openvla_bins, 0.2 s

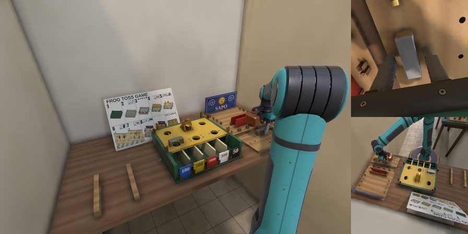R 510 74 964, 5 90 44, 41 38 -83, 44. Base. Camera 1354, -6 -90 -43

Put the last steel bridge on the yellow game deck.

128 129 128 128 129 127 10 128 128 128
